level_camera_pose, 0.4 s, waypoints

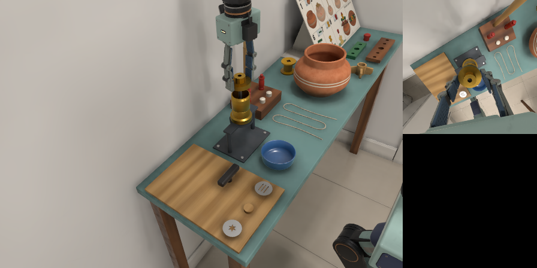R 55 482 741, 0 100 0, 79 0 61, 61. Base. Camera 724, -7 67 74, 99 11 0
R514620435500600500579500561061 B500500500

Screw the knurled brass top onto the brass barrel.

R514622435500600500579500561050
